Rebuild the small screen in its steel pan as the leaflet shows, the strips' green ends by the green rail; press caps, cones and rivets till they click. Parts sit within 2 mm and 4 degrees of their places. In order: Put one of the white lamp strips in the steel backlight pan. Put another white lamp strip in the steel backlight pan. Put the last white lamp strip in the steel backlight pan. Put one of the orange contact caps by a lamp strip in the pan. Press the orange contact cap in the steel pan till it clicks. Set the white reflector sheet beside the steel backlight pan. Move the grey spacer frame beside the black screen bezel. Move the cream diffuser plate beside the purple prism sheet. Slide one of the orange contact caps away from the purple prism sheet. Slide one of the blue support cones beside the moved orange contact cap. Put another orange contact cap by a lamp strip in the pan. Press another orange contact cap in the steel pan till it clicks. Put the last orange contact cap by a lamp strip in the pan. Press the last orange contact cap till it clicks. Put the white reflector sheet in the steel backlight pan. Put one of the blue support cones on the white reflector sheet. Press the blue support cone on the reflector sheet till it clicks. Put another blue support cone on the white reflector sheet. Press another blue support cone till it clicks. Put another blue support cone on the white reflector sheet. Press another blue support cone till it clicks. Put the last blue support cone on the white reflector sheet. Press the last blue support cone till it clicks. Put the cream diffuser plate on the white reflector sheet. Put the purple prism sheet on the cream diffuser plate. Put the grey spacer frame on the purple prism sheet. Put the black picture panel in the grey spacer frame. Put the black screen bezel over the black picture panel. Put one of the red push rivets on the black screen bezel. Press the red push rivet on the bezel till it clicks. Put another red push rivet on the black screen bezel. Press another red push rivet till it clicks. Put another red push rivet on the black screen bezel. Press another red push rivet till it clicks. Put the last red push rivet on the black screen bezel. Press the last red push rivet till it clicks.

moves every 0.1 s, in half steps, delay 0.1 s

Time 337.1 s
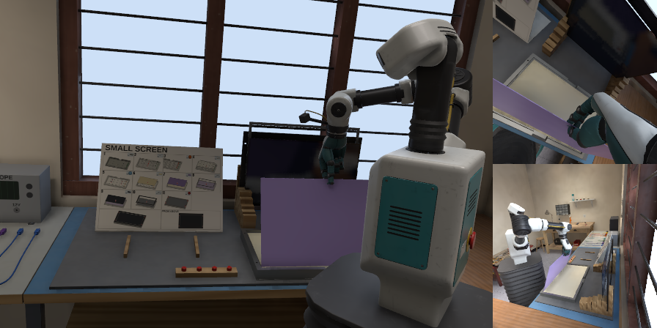C515 R573590557511586451494550586000t514540624i523551626m506552625r490543556l478542551e645514544

R498470498500500502500
R499474496500498502500
R499482496500496502500
R499490494499496504500
R500496492499496504500
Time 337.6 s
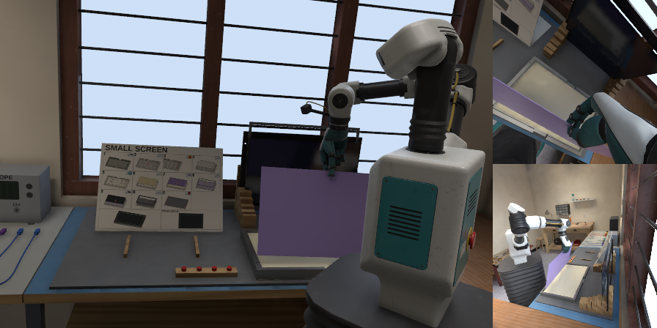C515 R573584557511587451492550586000t515540624i524551626m506552625r490543556l478542551e646512542

R502496492499496504500
R502496492499496504500
R500496492499496504500
R500498492499496504500
R499496494
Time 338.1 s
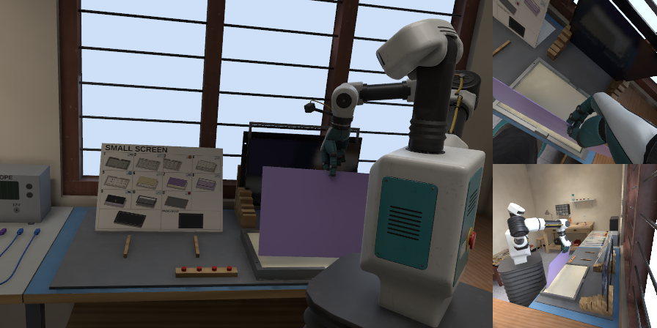C515 R573584556509586451487550586000t515540624i524551626m506552625r490543556l478542551e649516543

hold
hold
hold
R498498498
hold
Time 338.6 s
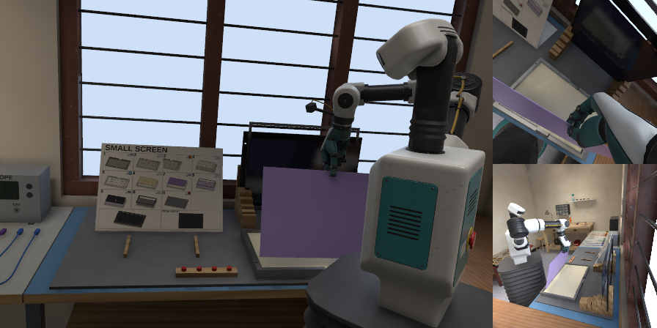C515 R573584555509586451486550585000t515540624i524551626m506552625r490543556l478542551e650517543

hold
hold
R497498495501500496500
R495498495502500492500
R493500494503500488500
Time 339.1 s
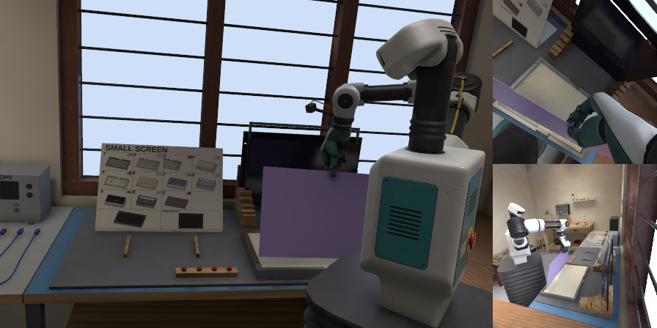C515 R573584555510586451486550585000t515540624i524551626m506552625r490543556l478542551e650517543

R493500494503500486500
R493504494503500488500
R495508495502500490500
R497514495
R497514497
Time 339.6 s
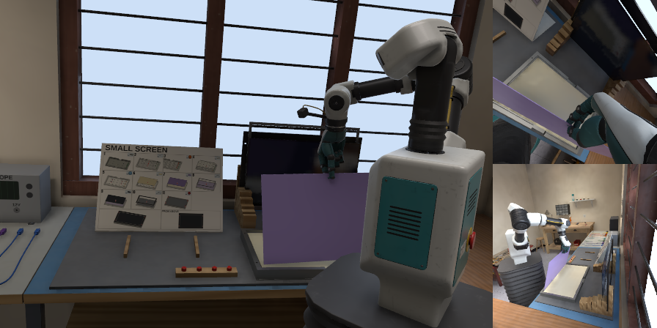C515 R572585554518586453491549586000t515540624i524551626m506552625r490543556l478542551e640507540

R493510496
R489504495500502502500
R491500494499502504500
R499502496499502506500
R505504497499502506500
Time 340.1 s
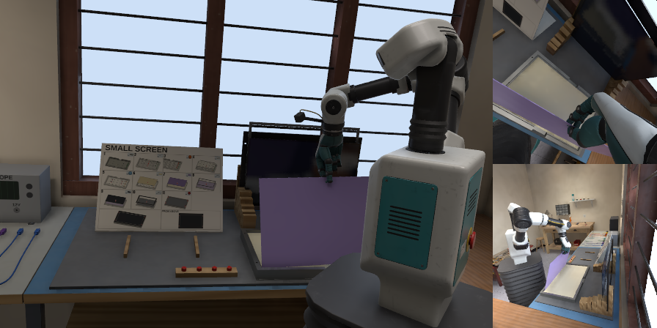C515 R571588554518586452492549587000t515540624i524551625m506552625r490543556l478542551e638506541

R507508497499502506500
R506508499499502506500
R503508503
R503506507500502502500
R502506511500500502500t504514495i497492497m500496498
